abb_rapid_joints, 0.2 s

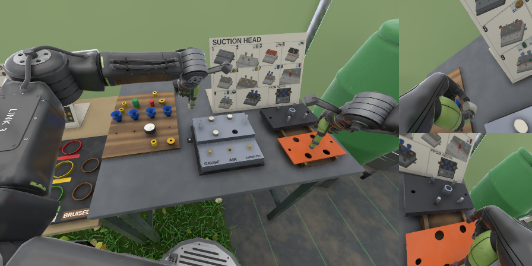R joints 109 60 -118 110 -123 66 -97, 523 -308 83, 1 1 -100, 93 -37 1, 59, tips 15 -4 124, 15 98 125, 6 44 74, -10 40 66, -21 39 60. L joints 99 28 -99 93 60 -86 93, 576 134 116, 0 1 -100, -89 -45 0, 6, tips 15 -32 124, 16 -61 126, 7 -45 62, -10 -43 56, -22 -42 51. Torso joints 360. Base. Head 10 49. Camera 100 13 506, 64 12 -75, 18 -98 0
T_ROB_R: MoveAbsJ [108.8,59.6,-117.5,110.5,-123.2,66.0,-97.3], vmax, fine, tool0;
T_ROB_R: g_MoveTo 59.2;
T_ROB_R: Set_thumb [15.3,-3.6,124.4];
T_ROB_R: Set_index [15.4,97.5,125.3];
T_ROB_R: Set_middle [6.1,43.7,74.5];
T_ROB_R: Set_ring [-9.7,40.1,66.4];
T_ROB_R: Set_little [-21.5,39.0,59.9];
T_ROB_L: MoveAbsJ [98.6,28.1,-99.3,92.7,60.1,-86.4,93.4], vmax, fine, tool0;
T_ROB_L: g_MoveTo 6.1;
T_ROB_L: Set_thumb [15.3,-32.1,124.3];
T_ROB_L: Set_index [16.3,-61.4,125.6];
T_ROB_L: Set_middle [6.9,-45.1,62.3];
T_ROB_L: Set_ring [-9.9,-43.3,55.8];
T_ROB_L: Set_little [-21.7,-41.5,50.8];
Set_torso [360.2];
Set_base [0.0,0.0,0.0];
Set_head [10.3,48.9];

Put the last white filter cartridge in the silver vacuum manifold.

T_ROB_R: MoveAbsJ [108.8,59.6,-117.5,110.5,-123.3,66.0,-97.3], vmax, fine, tool0;
T_ROB_R: Set_thumb [15.4,-3.7,124.4];
T_ROB_R: Set_index [15.5,97.6,125.3];
T_ROB_R: Set_middle [6.1,43.7,74.8];
T_ROB_R: Set_ring [-9.7,40.9,66.3];
T_ROB_R: Set_little [-20.5,39.0,59.9];
T_ROB_L: MoveAbsJ [98.9,21.8,-98.6,92.9,61.4,-90.2,98.6], vmax, fine, tool0;
T_ROB_L: g_MoveTo 0.0;
T_ROB_L: Set_thumb [16.2,-47.2,119.6];
T_ROB_L: Set_index [18.3,-45.9,120.4];
T_ROB_L: Set_middle [6.9,-45.1,62.2];
T_ROB_L: Set_ring [-10.0,-43.6,55.5];
T_ROB_L: Set_little [-21.0,-40.7,51.5];
Set_base [0.1,0.0,0.0];
